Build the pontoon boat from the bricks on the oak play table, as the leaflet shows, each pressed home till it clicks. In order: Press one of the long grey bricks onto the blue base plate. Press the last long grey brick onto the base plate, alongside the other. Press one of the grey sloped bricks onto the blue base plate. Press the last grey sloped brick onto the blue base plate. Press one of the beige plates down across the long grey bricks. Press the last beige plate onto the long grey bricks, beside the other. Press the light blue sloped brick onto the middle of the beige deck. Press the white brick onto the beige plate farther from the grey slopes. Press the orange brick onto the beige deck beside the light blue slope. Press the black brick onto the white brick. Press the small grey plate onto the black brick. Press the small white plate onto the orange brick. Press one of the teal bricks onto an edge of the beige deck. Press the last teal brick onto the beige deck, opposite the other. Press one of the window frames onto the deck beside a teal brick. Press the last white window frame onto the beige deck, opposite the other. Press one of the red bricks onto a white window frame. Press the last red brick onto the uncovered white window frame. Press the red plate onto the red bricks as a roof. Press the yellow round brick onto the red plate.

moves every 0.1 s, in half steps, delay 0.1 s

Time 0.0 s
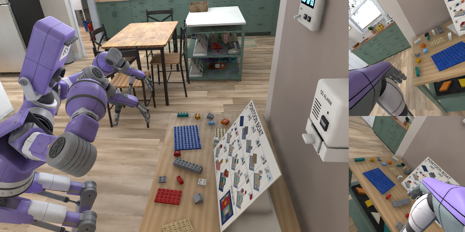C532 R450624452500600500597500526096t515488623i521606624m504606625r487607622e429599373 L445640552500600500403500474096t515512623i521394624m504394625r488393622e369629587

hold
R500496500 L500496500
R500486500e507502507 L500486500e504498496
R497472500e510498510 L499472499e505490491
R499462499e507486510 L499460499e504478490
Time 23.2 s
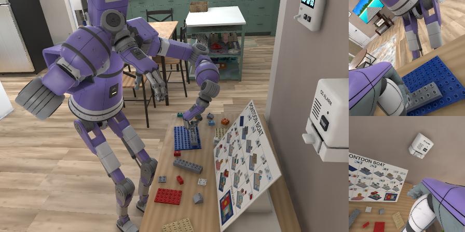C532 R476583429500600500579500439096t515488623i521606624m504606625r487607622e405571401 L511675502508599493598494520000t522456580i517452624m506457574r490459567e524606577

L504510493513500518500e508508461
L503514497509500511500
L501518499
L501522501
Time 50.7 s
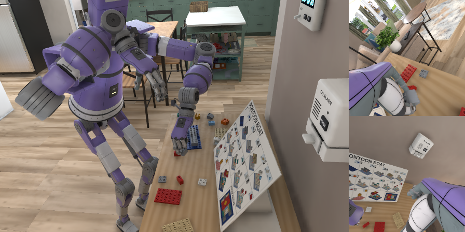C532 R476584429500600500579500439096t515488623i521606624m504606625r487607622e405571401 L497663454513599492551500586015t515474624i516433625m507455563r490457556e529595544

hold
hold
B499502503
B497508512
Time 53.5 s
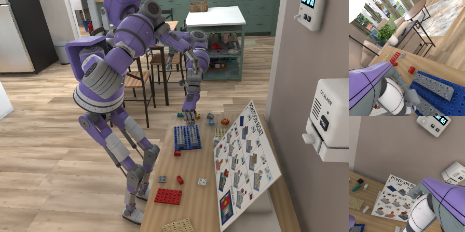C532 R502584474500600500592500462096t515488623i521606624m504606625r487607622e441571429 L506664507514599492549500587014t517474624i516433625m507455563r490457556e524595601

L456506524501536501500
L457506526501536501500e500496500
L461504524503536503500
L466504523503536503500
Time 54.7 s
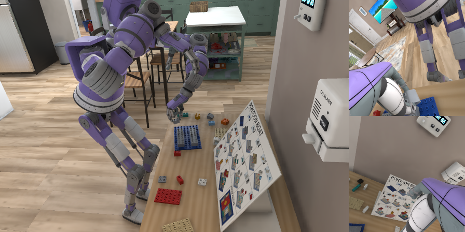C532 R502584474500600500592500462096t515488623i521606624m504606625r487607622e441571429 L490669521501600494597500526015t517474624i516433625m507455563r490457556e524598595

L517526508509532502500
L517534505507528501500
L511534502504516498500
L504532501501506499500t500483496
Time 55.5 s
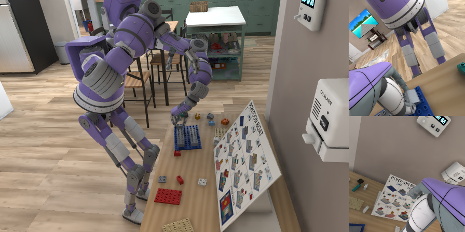C532 R502584474500600500592500462096t515488623i521606624m504606625r487607622e441571429 L494678523500600499600500504015t516474625i516433625m507455563r490457556e522603588

L500502494
L501504490
L502506491
hold
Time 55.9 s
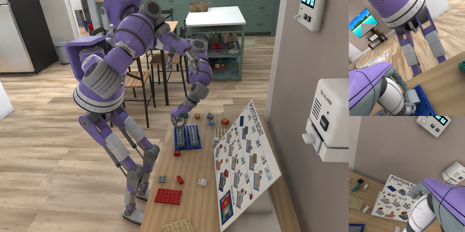C532 R502584474500600500592500462096t515488623i521606624m504606625r487607622e441571429 L494679521500600499600500504015t516474625i516433625m507455563r490457556e522603586

L500504500
L500504500
L500506500
L500508500
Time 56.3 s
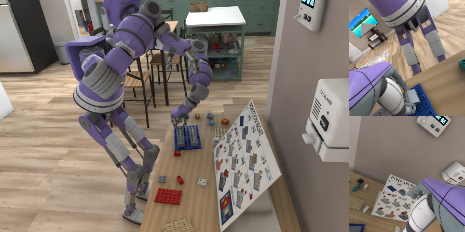C532 R502584474500600500592500462096t515488623i521606624m504606625r487607622e441571429 L494680521500600499600500504015t516474625i516433625m507455563r490457556e522604586

L500512500
L500514500
L500518500e500502494
L500520500
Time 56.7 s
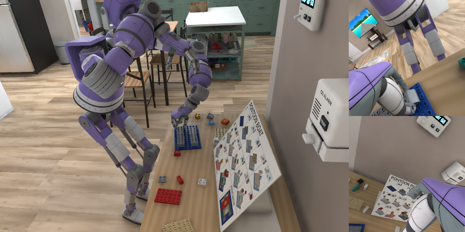C532 R502584474500600500592500462096t515488623i521606624m504606625r487607622e441571429 L494682521500600498600500504014t516474625i516433625m507455563r490457556e522605585

L500516500
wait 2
L501508501
L501500501t500487497i501513497
Lt500496499i500504499
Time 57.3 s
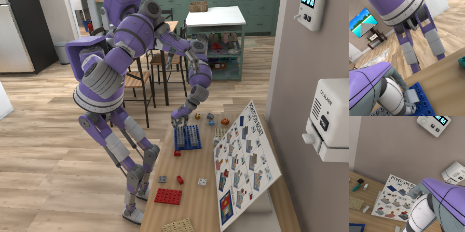C532 R502584474500600500592500462096t515488623i521606624m504606625r487607622e441571429 L494682521500600498600500504015t516474625i516433625m507455563r490457556e522604585

L500502500t500501500i501500500
Li501499500
Lt500502500i500499500
Lt501502500i500498500
Lt501506500i500495500m500500502r500501501
Lt500505500i500494500m500501506r500501505
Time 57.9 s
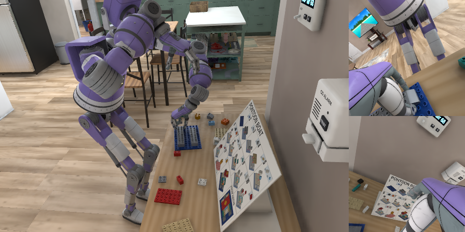C532 R502583474500600500592500462096t515488623i521606624m504606625r487607622e441571429 L494682521500600499600500504020t516477625i516430625m507455563r490457556e522604585

Lt499504500i499496500m500502507r500503507
Lt499501500m500501507r500502507
Lm500500505r500501505
Lm500499504
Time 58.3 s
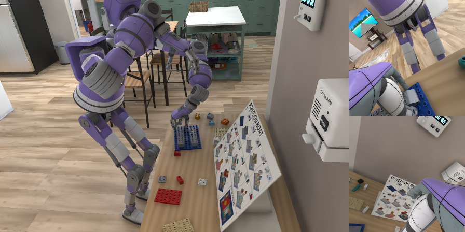C532 R502583474500600500592500462096t515488623i521606624m504606625r487607622e441571429 L494682521500600499600500504026t516482625i515425625m507457571r490460564e522604585

hold
hold
L500480500
L503462500500498500500t500502500i500498500
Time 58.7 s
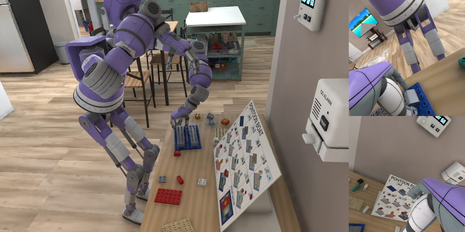C532 R502584474500600500592500462096t515488623i521606624m504606625r487607622e441571429 L494682521500600499600500504026t516482625i515425625m507456574r490460566e522604586

L516452506500488500500
L529452513501476499500
L540462518501468499500
L545476519501466501500e502478548
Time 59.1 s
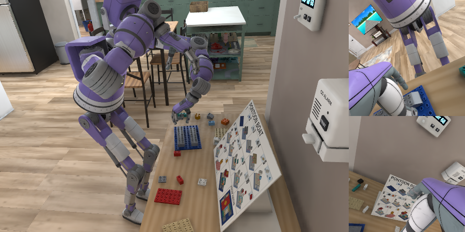C532 R502583474500600500592500462096t515488623i521606624m504606625r487607622e441571429 L498672523501600499599499515029t515483625i515423625m507456574r490460566e524598593

L549484524501462501500e499480551
L549488526501464501500
L552492532500464500500
L552496538500464500500
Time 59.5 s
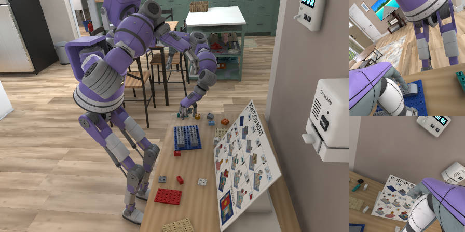C532 R502584474500600500592500462096t515488623i521606624m504606625r487607622e441571429 L509668528500600500591500541029t515484625i515423625m507456574r490460566e523595604

L554500542501462501500
L554502542501462501500
L553504543501462499500e486490550
L550504543501464499500e486490544
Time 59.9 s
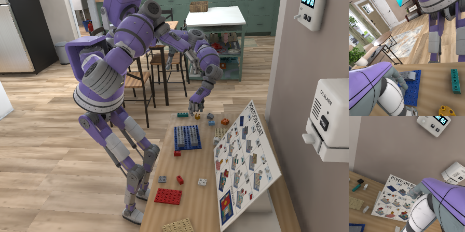C532 R502584474500600500592500462096t515488623i521606624m504606625r487607622e441571429 L522668538500600501574500567029t515484625i515423625m507456574r490460566e520594616

L551504542500464500500e483492545
L551504542499464499500e482492543
L547506541499464499500
L544506535500466500500
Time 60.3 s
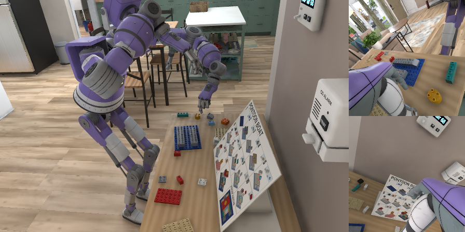C532 R502584474500600500592500462096t515488623i521606624m504606625r487607622e441571429 L531669545500600500556500583029t515484625i515423625m507456574r490460566e517593625

L531514526500476500500
L516520512501488499500
L506516505
hold
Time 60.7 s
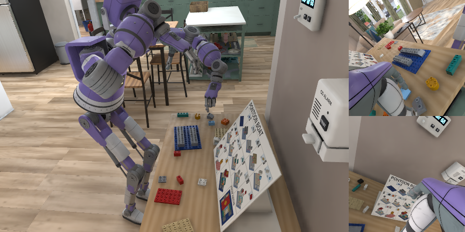C532 R502584474500600500592500462096t515488623i521606624m504606625r487607622e441571429 L537672550500600501543499590029t515484625i515423625m507456574r490460566e515594627

hold
hold
L500512500
L501526499497502500500
L500538500
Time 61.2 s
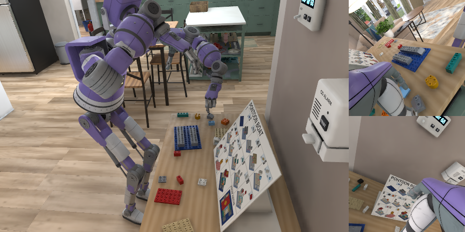C532 R502583474500600500592500462096t515488623i521606624m504606625r487607622e441571429 L537674550500600501543499590029t515484625i515423625m507456574r490460566e515595626

L500540500
L499534499
L500526500
L500514500
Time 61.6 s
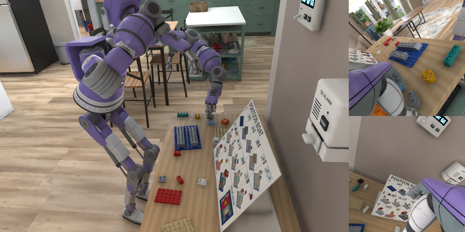C532 R502584474500600500592500462096t515488623i521606624m504606625r487607622e441571429 L537682550500600500544500590029t515484625i515423625m507456574r490460566e515599624

hold
hold
Lt500496500i500503500
Lt500494500i500505500
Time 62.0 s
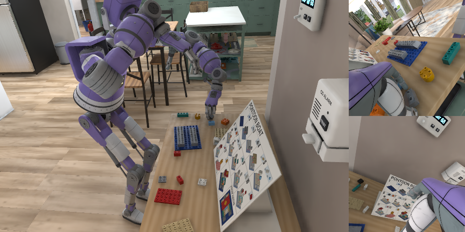C532 R502584474500600500592500462096t515488623i521606624m504606625r487607622e441571429 L537683550500600500544500590028t515483625i515424625m507456574r490460566e515600624

Lt500494500i500505500
Lt500495500i500505500
Lt500495500i500505500
Lt500495500i500505500
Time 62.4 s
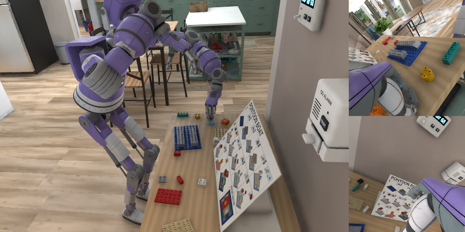C532 R502584474500600500592500462096t515488623i521606624m504606625r487607622e441571429 L537683550500600500544500590017t516476625i515430625m507456574r490460566e515600624

Lt500495500i500505500
Lt500494499i501506499
Lt500488497i501512497m500500497r500500497
Lt501483495i502517495
Lt501483495m500500497r500500497
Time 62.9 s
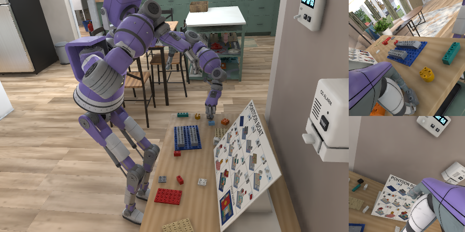C532 R502584474500600500592500462096t515488623i521606624m504606625r487607622e441571429 L537683550500600500544500590015t515474625i515432626m507456572r490459564e515600624

Lt502481495i503519495m500500497r500500497
Lm500500497
Lt501482495m500500497r500500497
hold
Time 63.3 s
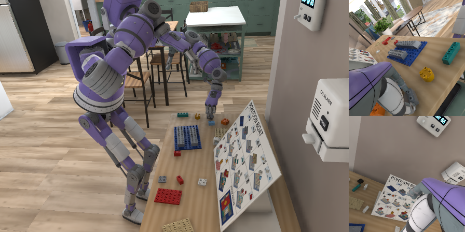C532 R502584474500600500592500462096t515488623i521606624m504606625r487607622e441571429 L537683550500600500544500590014t515473625i515432626m507456568r490459560e515600624

L500498500m500500497r500499497
L500480500
L501460499500498500500m500500497r500499498e502474510
L507442493500490500500e503464511
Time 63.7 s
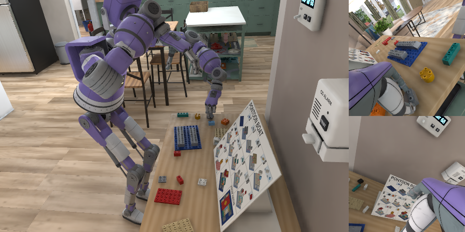C532 R502584474500600500592500462096t515488623i521606624m504606625r487607622e441571429 L537680550500600499544500590014t515473625i516433626m507456565r490458557e515597625

L508434486500482503500
L510436477502474504500m500499499r500499499
L513444474502468507500
L513450474502468507500
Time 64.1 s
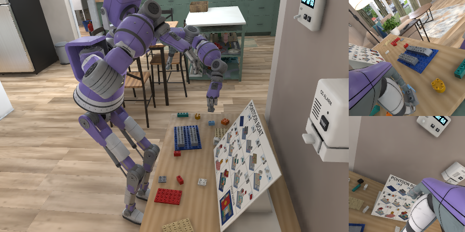C532 R502584474500600500592500462096t515488623i521606624m504606625r487607622e441571429 L539667546498600500530500595014t515473625i516433626m507455563r490458556e516591627

L513452474500468506500
L512456473499470504500
L513458474499470504500e506468497
L512460475502470504500e507468493
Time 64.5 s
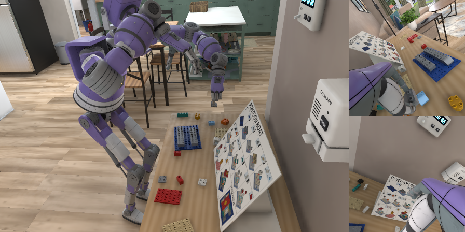C532 R502584474500600500592500462096t515488623i521606624m504606625r487607622e441571429 L541657541494600499507501600014t515473625i516433626m507455563r490457556e517585627

L512460475500470503500e504472496
L510462477499472504500
L509468478500474503500
L509466478499474501500
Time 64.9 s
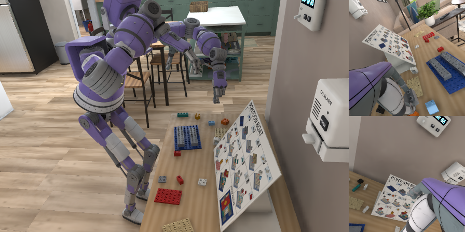C532 R502584474500600500592500462096t515488623i521606624m504606625r487607622e441571429 L543649536491600498486501599014t515473625i516433626m507455563r490457556e518580625

L508470480500474500500t502481495
L508472480500476500500
L508472480500476500500
L506474481500476500500
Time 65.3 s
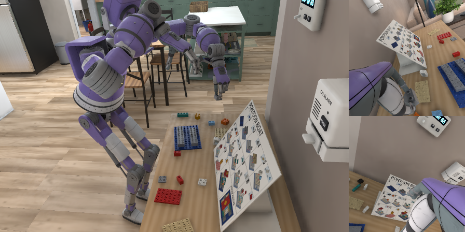C532 R502584474500600500592500462096t515488623i521606624m504606625r487607622e441571429 L545642531492600496466501594014t515473625i516432626m507455563r490457556e519575623

L505476483500478497500e505478486
L504478481501478496500e505478486
L505478480501478496500e506482481
L505480480503478497500e506482481
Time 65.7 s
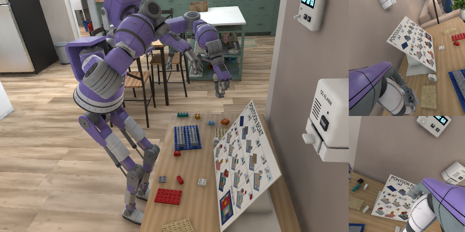C532 R502583474500600500592500462096t515488623i521606624m504606625r487607622e441571429 L546637527495600496451501587014t515473625i516432626m507455563r490457556e520571621

L504482481504476496500
L499488483505476494500
L495490482504476493500
L491498483505474494500
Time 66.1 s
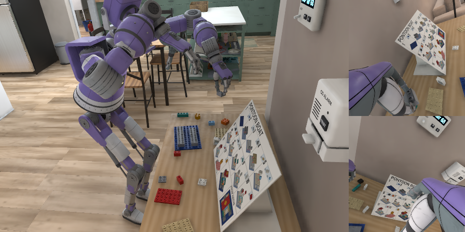C532 R502584474500600500592500462096t515488623i521606624m504606625r487607622e441571429 L547634523498600498439500579014t515473625i516432626m507455563r490457556e521569616

L487506485504472496500
L481514488504472496500
L474520493503472497500
L469528493503472497500
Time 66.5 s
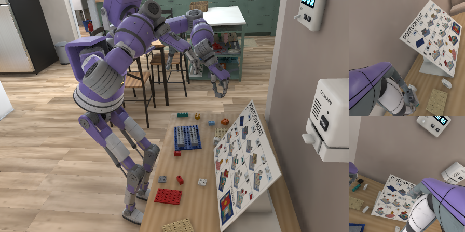C532 R502584474500600500592500462096t515488623i521606624m504606625r487607622e441571429 L544636521502600501424501565014t515473625i516432626m507455563r490457556e523570610

L466536496501472499500t503482495e510514463
L460542499501470499500
L456546500500470500500
L452552502500468500500
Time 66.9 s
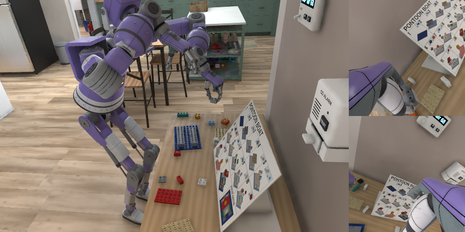C532 R502584474500600500592500462096t515488623i521606624m504606625r487607622e441571429 L535645520502600502411501545015t516474625i516433626m507455563r490457556e525574602

L448558503499468501500
L445562506499468501500e504548452
L442566507499466501500e501552446
L441570505499464499500e498562446
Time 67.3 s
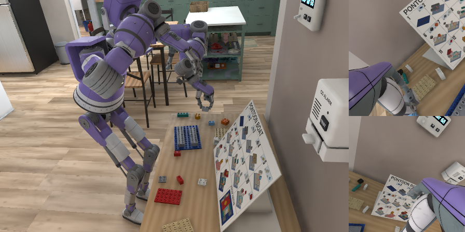C532 R502584474500600500592500462096t515488623i521606624m504606625r487607622e441571429 L525656521501600501403501525015t517474625i516433626m507455563r490457556e526584592

L438574505499464499500e491574445
L445572506497468500500e484572453
L455566505497476500500e484562464
L473552502500486500500
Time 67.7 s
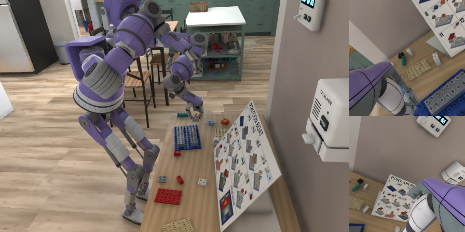C532 R502583474500600500592500462096t515488623i521606624m504606625r487607622e441571429 L513671522501600499400501501015t517474625i516433626m507455563r490457556e523599582

L490540502
L501520499
hold
L500500500
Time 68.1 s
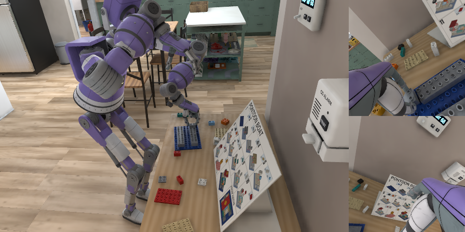C532 R502583474500600500592500462096t515488623i521606624m504606625r487607622e441571429 L511678523501600500400501497015t517474625i516433626m507455563r490457556e522603581

hold
L500500500
L498504496501502501500t500482495i502518494
L498506493501504501500
L498506496
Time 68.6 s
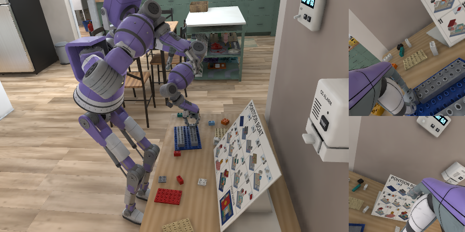C532 R502584474500600500592500462096t515488623i521606624m504606625r487607622e441571429 L510679522501600501400501498015t516474625i515433625m507455563r490457556e522603580

L499506499500502500500
L500506500
L500508500
L500512500
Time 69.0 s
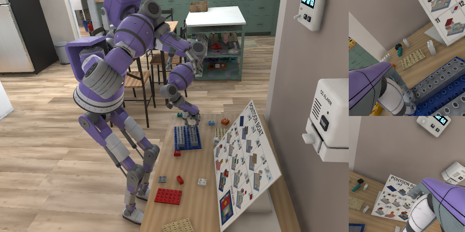C532 R502584474500600500592500462096t515488623i521606624m504606625r487607622e441571429 L510680522501600501400501499014t516474625i515433625m507455563r490457556e522604580

L500514500
L501516501
L501520501
L499518501
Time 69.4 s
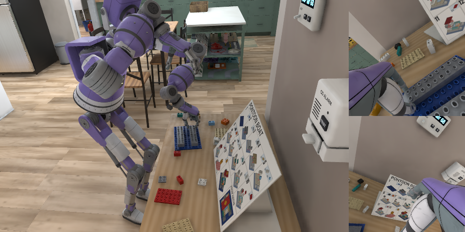C532 R501583474500600500592500462096t515488623i521606624m504606625r487607622e441571429 L510682522501600500400501499015t515474625i515433625m507455563r490457556e521605580

L499514501
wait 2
L499506501
L499500501t501486497i502513497
Lt500495499i501505499
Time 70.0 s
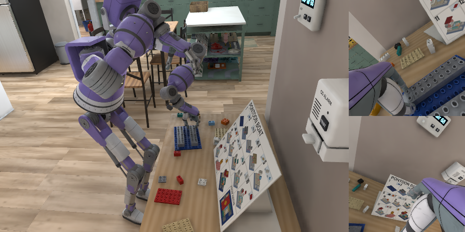C532 R502584474500600500592500462096t515488623i521606624m504606625r487607622e441571429 L510682522501600500400501499015t515474625i515433625m507455563r490457556e521605580

Lt500501500i500499500
L500502500t500501500
Lt500502500i500499500
Lt500502500i500499500
Lt500506500i500495500m500501502r500501502
Li500494500m500501505r500501505
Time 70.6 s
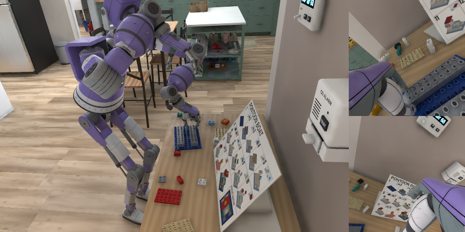C532 R502583474500600500592500462096t515488623i521606624m504606625r487607622e441571429 L510682522501600501400501499021t515478625i515429625m507455564r490458556e521605580

Lm500502507r500501505
Lm499501507r500501506
L500498500m499500505r500501505e501492499
L500490500m500499503r500501504e504486498
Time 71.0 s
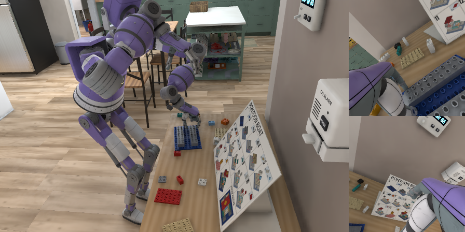C532 R502583474500600500592500462096t515488623i521606624m504606625r487607622e441571429 L510682522501600501400501499026t515482625i515424625m506457571r490459563e521605580

L500478500
L500464500m500500501r500500501
L500458500m500500501
L500470500
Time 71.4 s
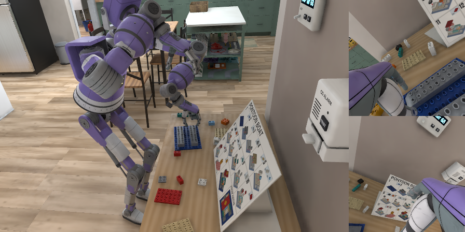C532 R502584474500600500592500462096t515488623i521606624m504606625r487607622e441571429 L510676522501600500400501499026t515482625i515424625m506456573r490460565e522601581

hold
hold
hold
Lt499501500i500499500
Lt499507501i500492501
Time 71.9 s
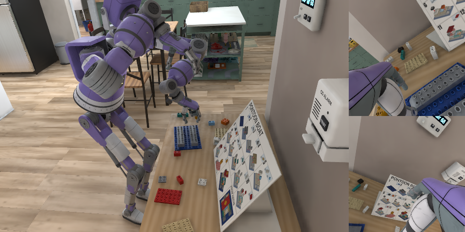C532 R502584474500600500592500462096t515488623i521606624m504606625r487607622e441571429 L510674522501600501400501499027t515482625i515423625m506456574r490460566e523601581

Lt500518501i500482501
Lt500525499i500478499
Lt501522497i501480497
Lt500513497
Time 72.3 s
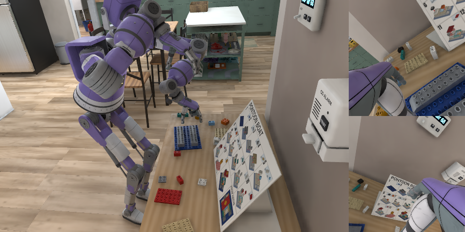C532 R502584474500600500592500462096t515488623i521606624m504606625r487607622e441571429 L510674522501600501400501499063t515507625i515400625m506456574r490460566e523601581

hold
hold
hold
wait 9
L512492492t500489502i500511502
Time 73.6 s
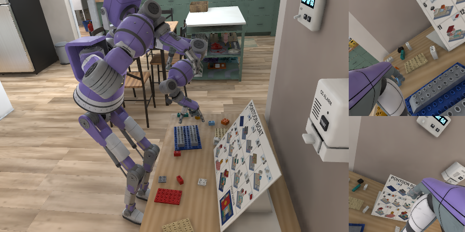C532 R502584474500600500592500462096t515488623i521606624m504606625r487607622e441571429 L510674522501600501400501499071t515512623i515395624m506456574r490460566e523601581

L528484485501502501500t500484501i499517499
L547476473501504501500t500485498i499515496e508468500
L561474466500504500500t500489492i500511489e508464497
L576484464500506500500t500490485i500505492e507472501
